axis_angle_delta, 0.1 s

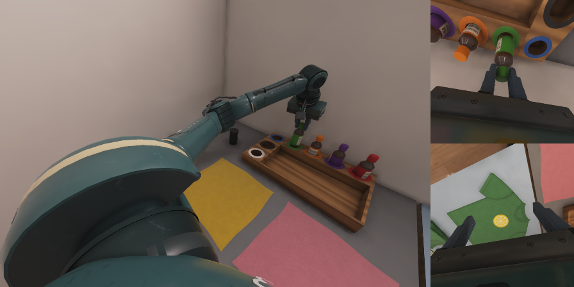R 320 -267 261, 0 0 -100, 0 100 0, 110. L 660 307 142, 40 4 -92, -14 99 -1, 22. Base. Camera 78 73 424, 45 68 -58, 83 -56 0

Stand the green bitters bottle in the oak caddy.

right position: 0.0 0.0 0.0
left position: 0.0 0.0 -1.9; gripper: 1.6
